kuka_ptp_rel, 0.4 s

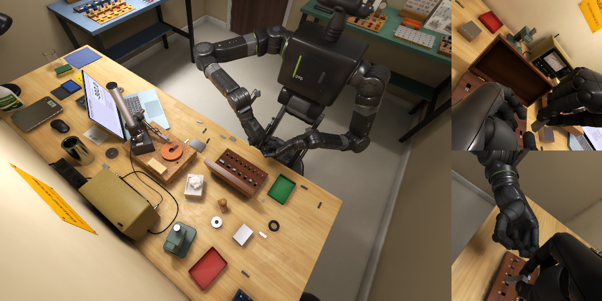R joints 82 41 -84 110 94 -58 -20, 403 -51 952, 0 -3 -100, 9 100 -3, 0, tips 15 36 124, 17 55 126, 7 45 63, -11 42 56, -22 41 51. L joints 0 21 -30 128 26 -40 92, 378 -20 938, 14 -98 -13, -94 -18 29, 9, tips 17 -30 106, 18 -65 107, 6 -43 73, -10 -40 65, -22 -39 59. Torso joints 304. Base. Camera 926 139 1712, -45 -29 -84, -59 80 4

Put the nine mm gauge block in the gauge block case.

R: PTP_REL {A1 1.14, A2 -3.26, A3 -4.28, A4 -1.29, A5 -13.06, A6 1.63, A7 22.34}
R: GRIP(0.4)
L: PTP_REL {A1 2.50, A2 11.67, A3 2.15, A4 4.32, A5 2.97, A6 -8.32, A7 -3.68}
L: GRIP(8.7)
L: SET_middle({middle_x -1.0, middle_y 0.1, middle_z 0.7})
L: SET_ring({ring_x 0.0, ring_y -0.3, ring_z 0.9})
L: SET_little({little_x 0.2, little_y 0.0, little_z 1.0})
